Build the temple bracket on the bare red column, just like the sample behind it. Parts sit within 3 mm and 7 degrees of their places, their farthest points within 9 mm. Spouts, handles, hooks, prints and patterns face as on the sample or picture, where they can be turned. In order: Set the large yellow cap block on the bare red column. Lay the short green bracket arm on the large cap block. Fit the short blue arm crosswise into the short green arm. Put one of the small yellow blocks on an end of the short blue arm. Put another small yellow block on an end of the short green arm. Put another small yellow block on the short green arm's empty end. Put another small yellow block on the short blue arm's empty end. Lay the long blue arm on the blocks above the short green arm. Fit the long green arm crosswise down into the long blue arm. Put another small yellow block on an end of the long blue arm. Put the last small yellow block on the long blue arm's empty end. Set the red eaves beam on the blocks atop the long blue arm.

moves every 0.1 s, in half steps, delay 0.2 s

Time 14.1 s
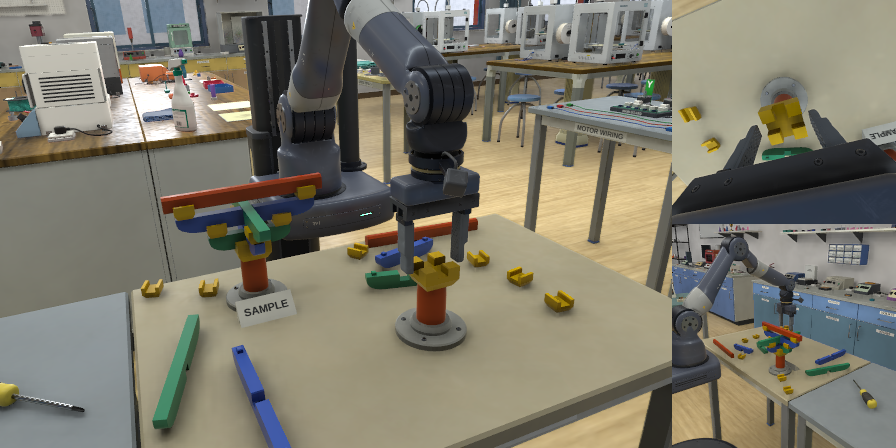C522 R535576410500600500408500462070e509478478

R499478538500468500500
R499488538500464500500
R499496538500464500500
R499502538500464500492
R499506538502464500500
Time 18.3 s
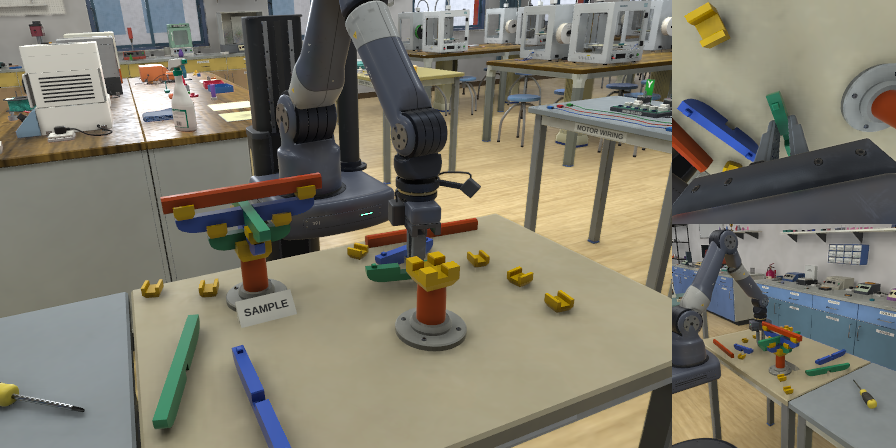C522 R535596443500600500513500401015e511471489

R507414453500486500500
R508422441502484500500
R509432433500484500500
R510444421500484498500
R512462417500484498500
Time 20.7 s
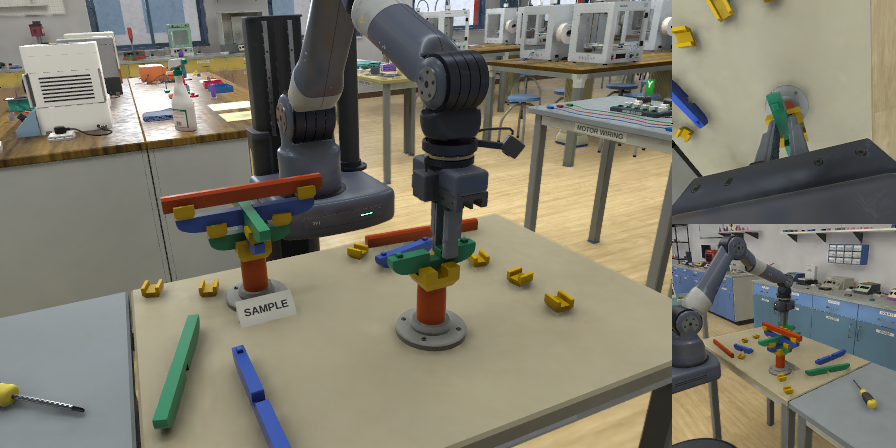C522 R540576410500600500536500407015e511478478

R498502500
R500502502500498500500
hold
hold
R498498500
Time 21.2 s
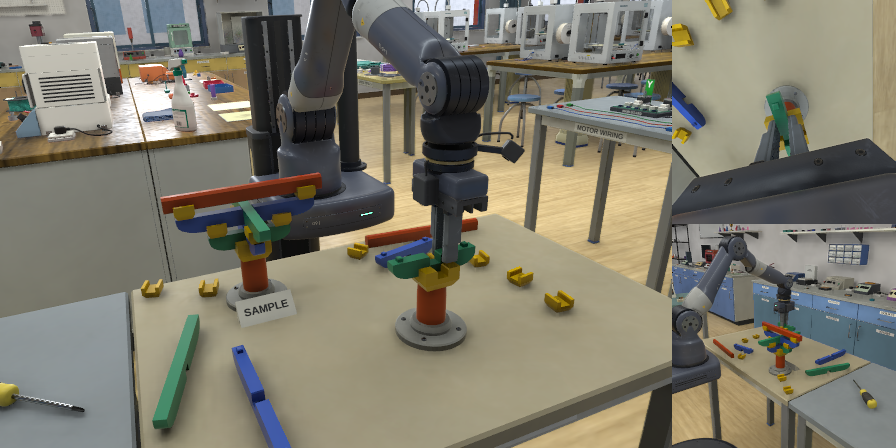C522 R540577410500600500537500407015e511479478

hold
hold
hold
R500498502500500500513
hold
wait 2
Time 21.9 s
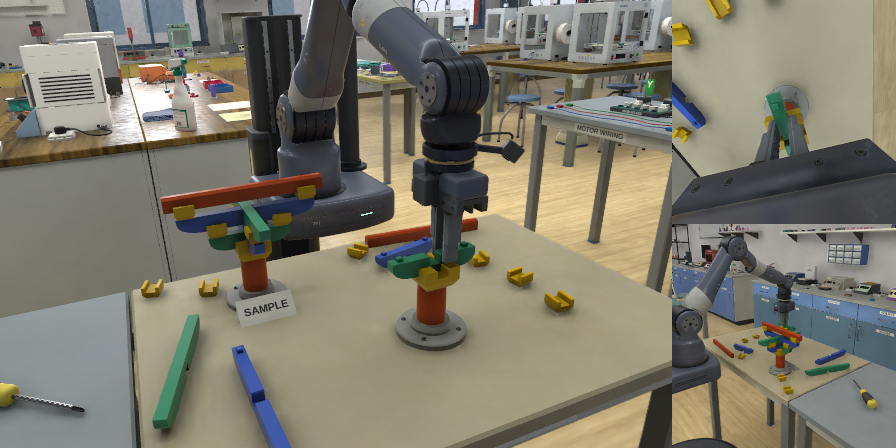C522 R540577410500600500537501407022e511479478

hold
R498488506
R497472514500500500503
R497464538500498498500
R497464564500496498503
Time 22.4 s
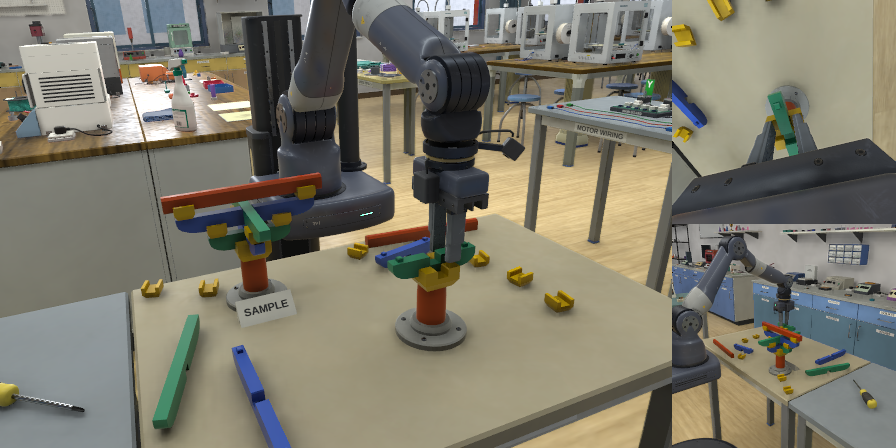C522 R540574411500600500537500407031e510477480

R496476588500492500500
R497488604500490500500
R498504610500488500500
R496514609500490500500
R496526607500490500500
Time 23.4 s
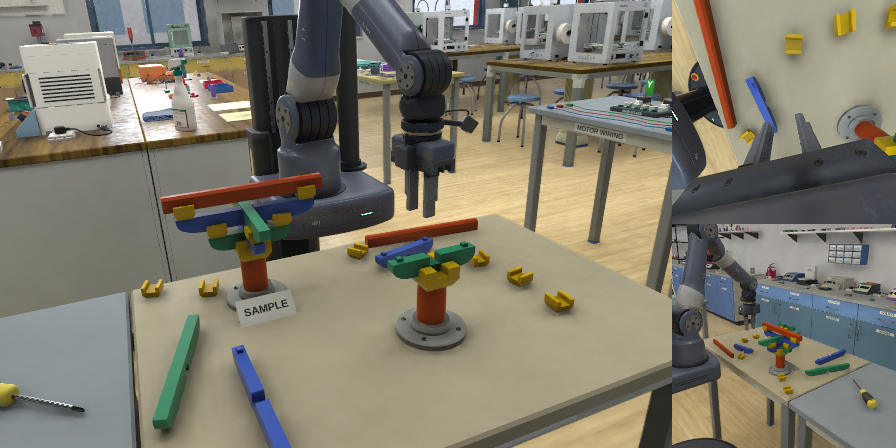C522 R539582462500600500553500415034e505462508

R497560540
R497542520
R498522506
hold
R498500502
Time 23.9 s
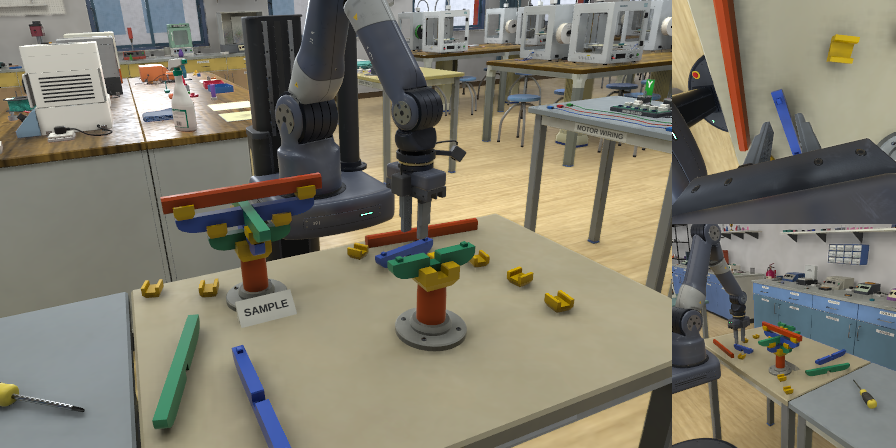C522 R539596471500600500556500417034e511465504

hold
R498500500
R500508498
R498518498500500500492
R498524498
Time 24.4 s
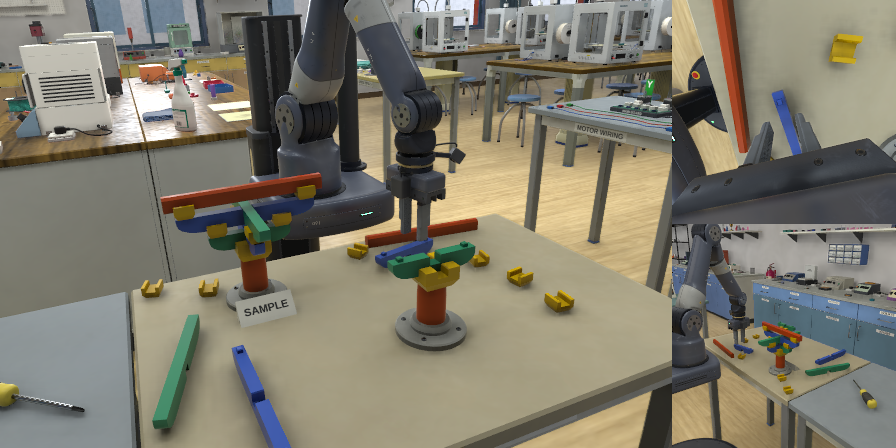C522 R539596471500600500556500417034e512465503

R498524498
R498520500
R498512500
hold
R500500500
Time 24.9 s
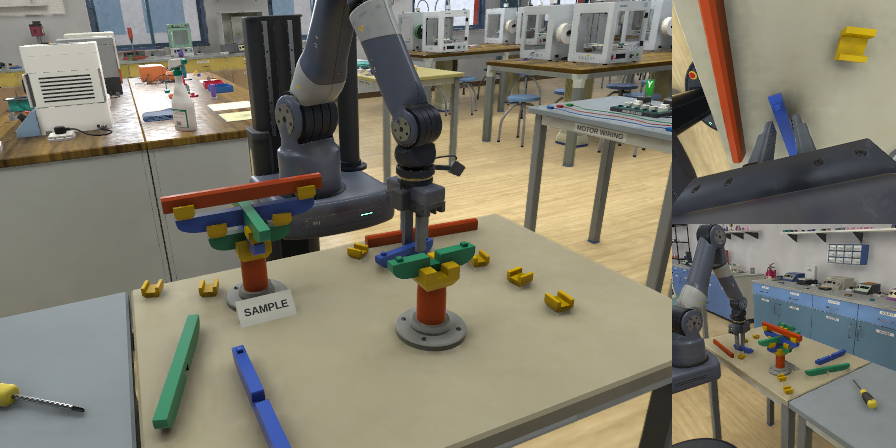C522 R538602471500600501556500417026e515468499

R500500500500500500474
hold
hold
hold
hold
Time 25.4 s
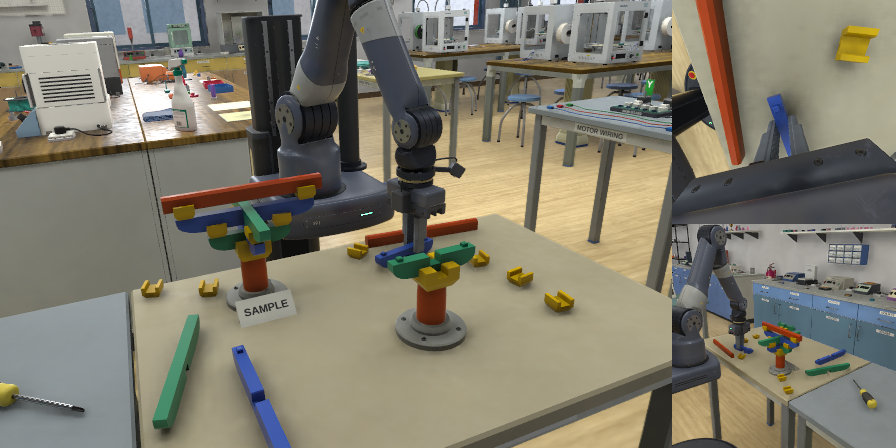C522 R539602471500600501556501417015e516468498

hold
R498482496
R497462490498502500500
R499448480500514500500
R500444470500526500500
R500448466500532500500
R498454466500536500500
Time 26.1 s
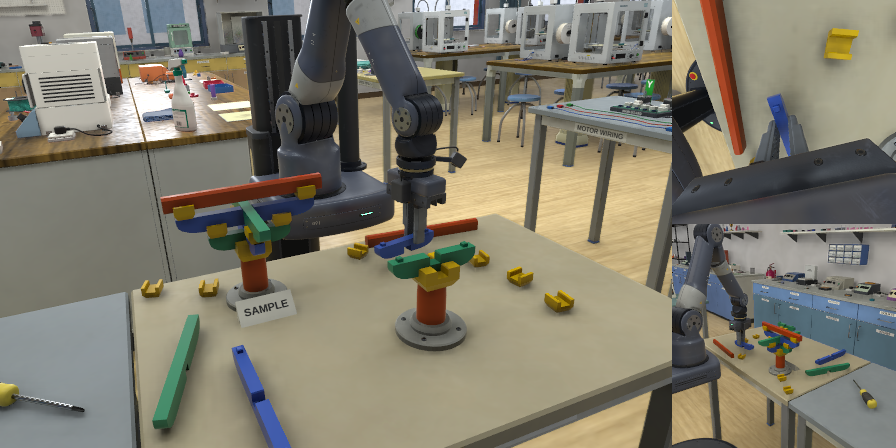C522 R538592467500600500547500412015e510464503

R498460466500538500500
R498462466500538500500
R497464464500538500500
R499468464500538500500
R499468460498538500500
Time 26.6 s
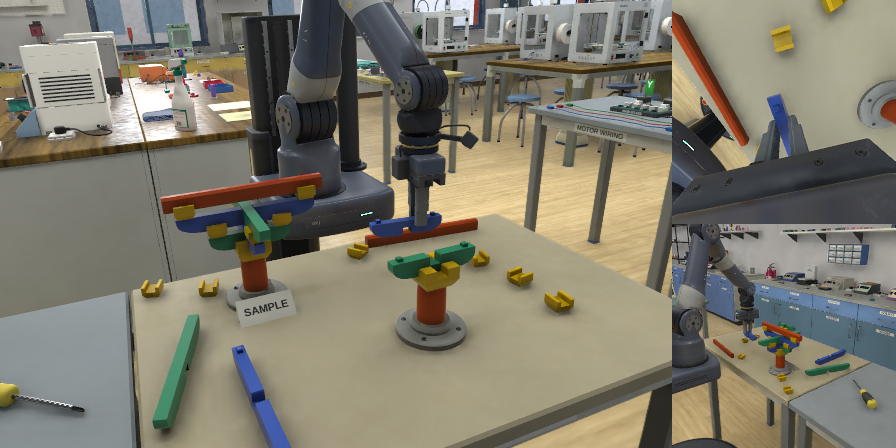C522 R538582458500600500518500402015e505463505

R497468460498536500500
R497470460500536500500
R499472458500538500500
R499474456500538502500
R499476456500536502500
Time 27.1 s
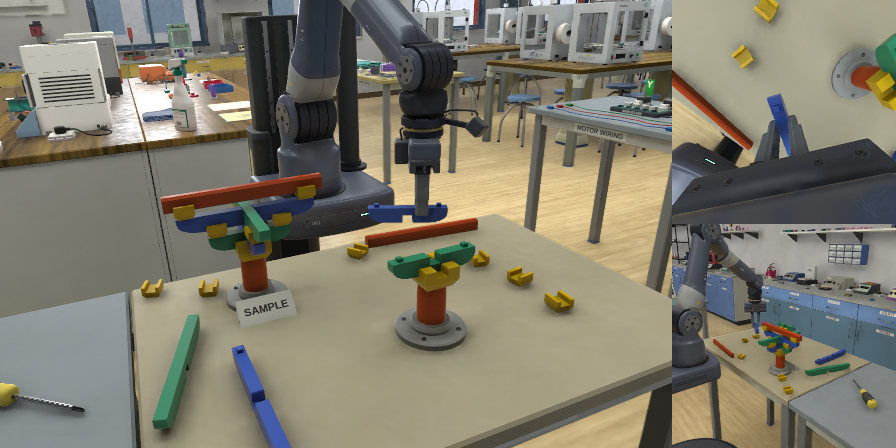C522 R538573446500600500479500402015e504463503

R499476454500536500500
R497478454500538500500
R497480452500538500500
R499484452498536500500
R499484452498536500500
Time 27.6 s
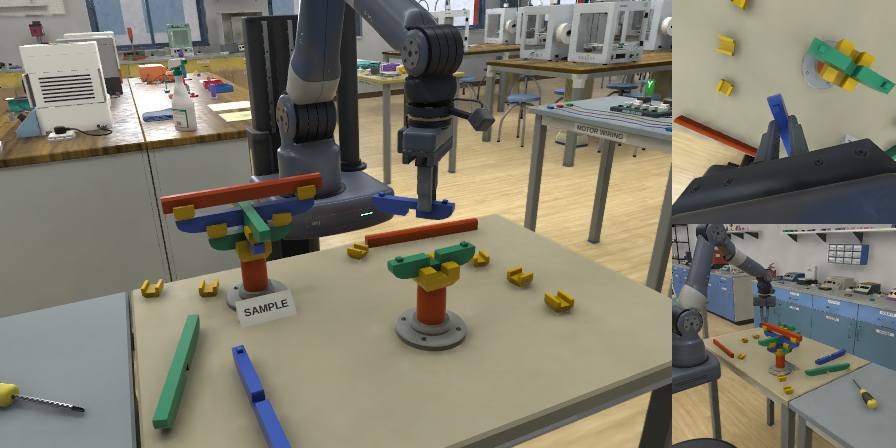C522 R538567435500600501449500414015e505466497

R498486450500538500500
R496490450500538500500
R498492450500536500500
R498494450498536500500
R496500448498536500500
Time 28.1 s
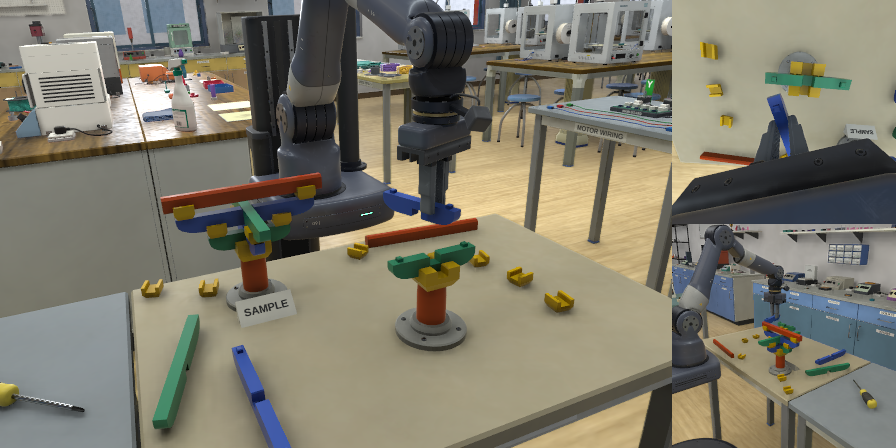C522 R538564421500600500423500437015e507470489

R498508442500534500500
R498516440500528500500
R497524456498516500500
R498524474
R499514490
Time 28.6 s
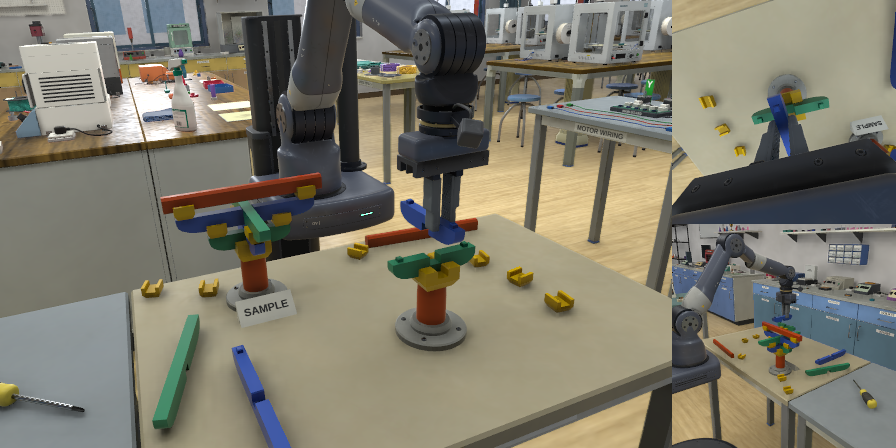C522 R537566406500600501407500462015e509478478

hold
hold
hold
hold
hold
hold
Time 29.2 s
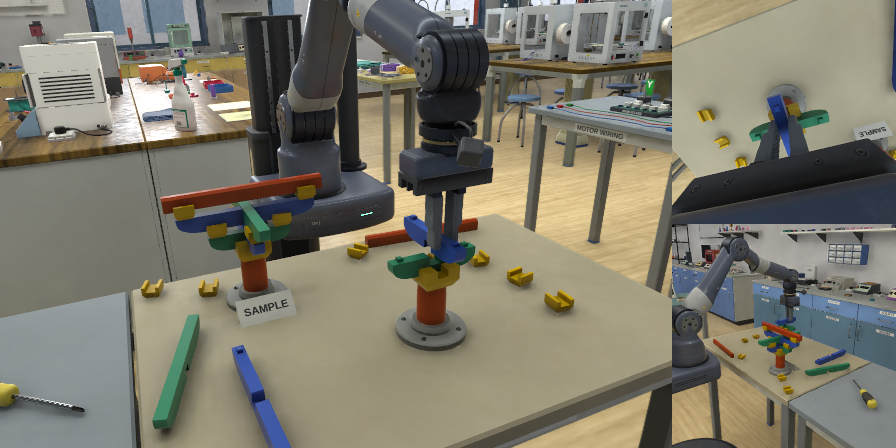C522 R537569404500600500407500463015e509479477

R498502500
R498506496
R498510496
R498510500
R498512502
R498512502
hold
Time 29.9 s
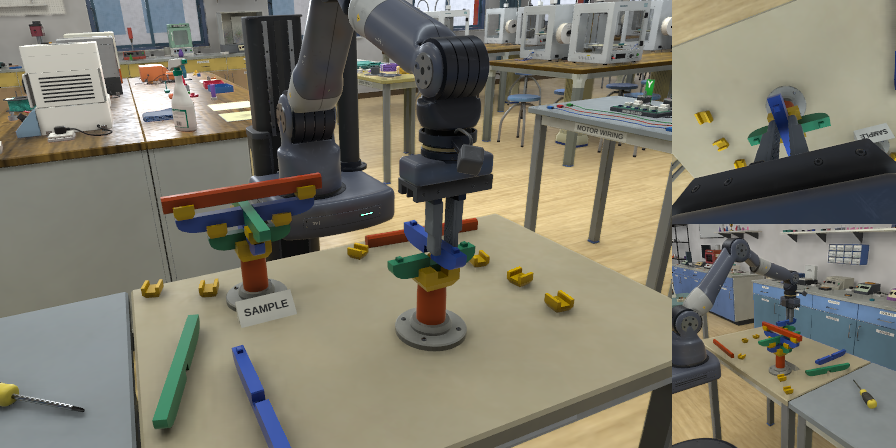C522 R537571403500600500407500463015e510480475

hold
R498502502500502500511
hold
hold
hold
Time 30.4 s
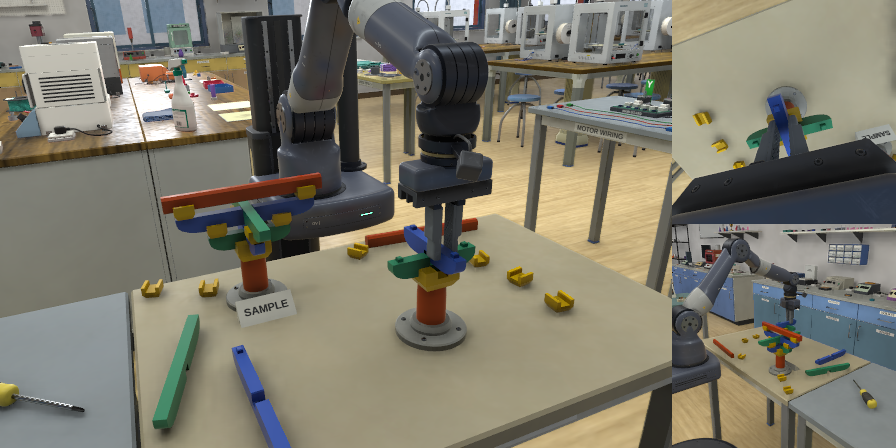C522 R537573403500600500407500464020e510481475

R498496502
R498486502
R498476502
R498472502
R498474504500500500474
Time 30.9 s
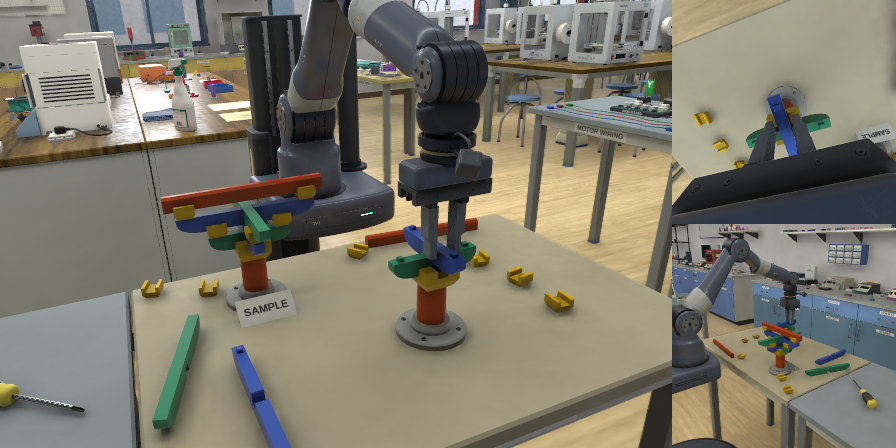C522 R537570403500600500407500464026e509480476

R495484514
R490494523
R488500525
R491504521
R495508512
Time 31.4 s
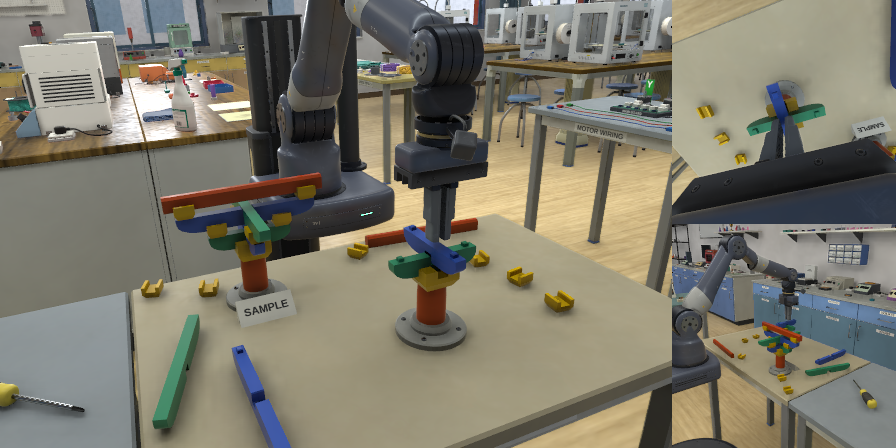C522 R536567407500600500407500464000e508477479

R496512504
R498514500
R498514502
R498514502
R498516502
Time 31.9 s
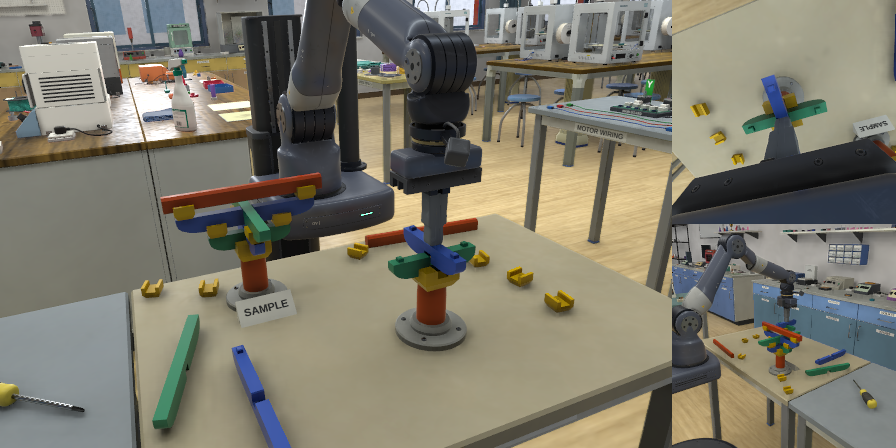C522 R535570408500600499407500464000e508477479

R498518502
R498522502
R498524502
R496520502
R496518502
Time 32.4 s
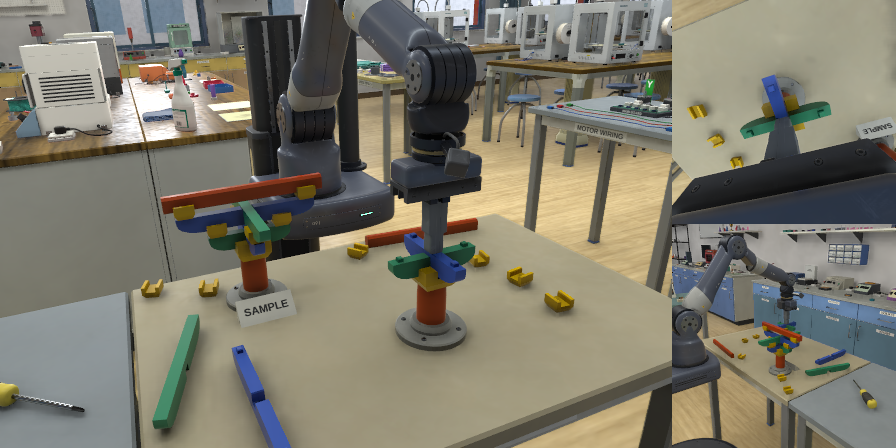C522 R535574408500600500407500464000e508478478

R496524502502500500500
hold
hold
R496506502
R498488504
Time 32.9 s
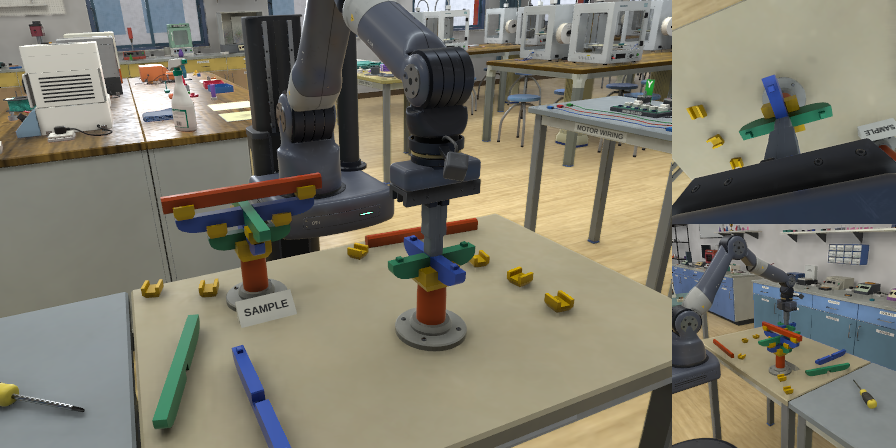C522 R535574408501600499407500464000e508478478

R501474508
R509466517500500500510
R523474538500502500508
R536486562500504500523
R544502577500506500500
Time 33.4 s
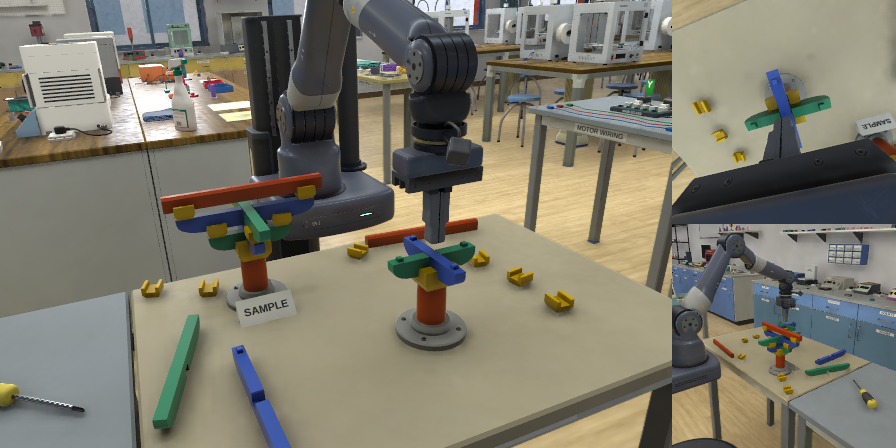C522 R538569412500600500407500464009e508475482

R550516587500508500533
R550526589500508500500
R550532587500510500523
R548538583500510500500
R548542581500508500500
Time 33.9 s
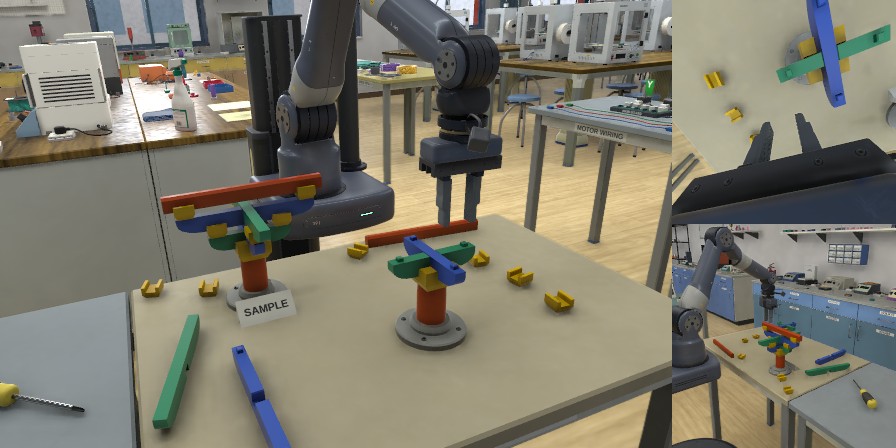C522 R552575437500600500404500472048e513470493

R546548579500508498500
R543554575500508498500
R537556566502508500500
R530556554502506500500
R519544535
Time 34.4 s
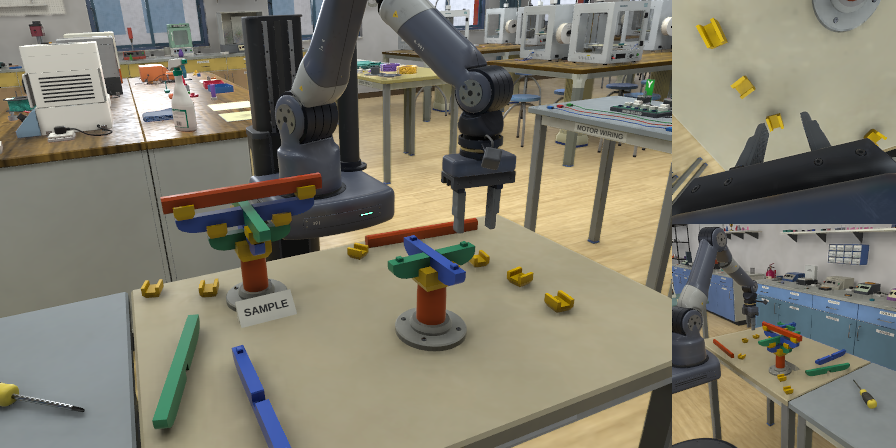C522 R564588455500600500402500479048e522471498

R507530518
R500516506
hold
hold
hold
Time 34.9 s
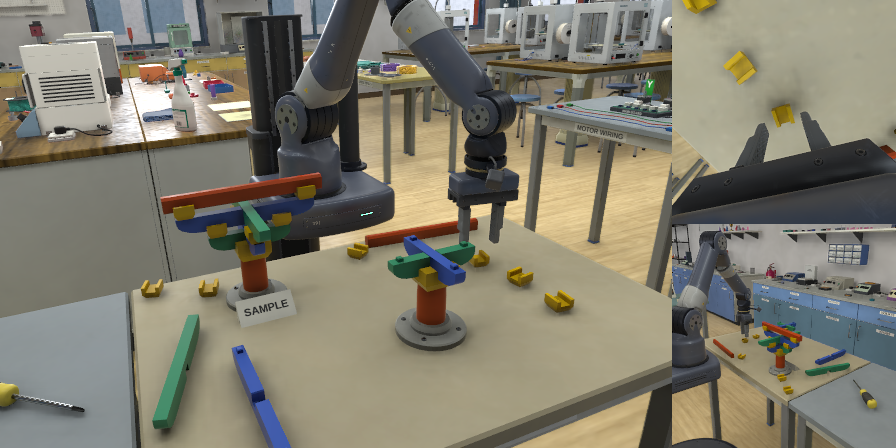C522 R566595460500600500402500480048e526473497

hold
R498514500
R498528500500500500492
R498536502
R498536502
R498528500
R500514500
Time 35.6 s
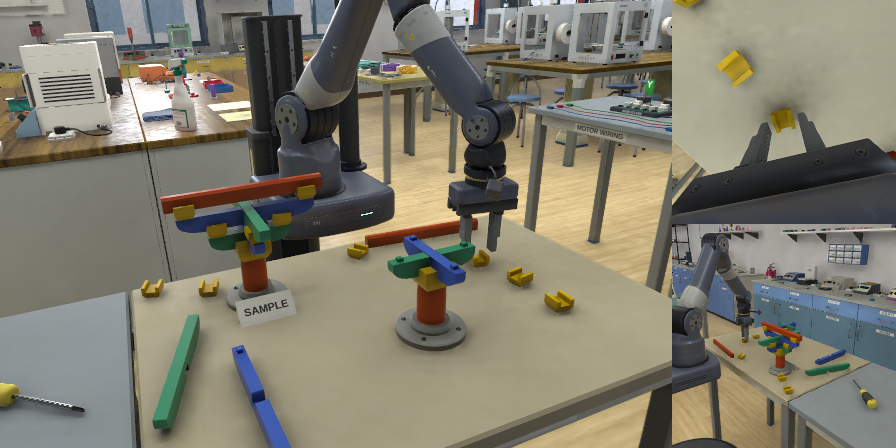C522 R566601460500600500402500480040e530477494

R500504500
R498500500
R498500500500500500460
hold
hold
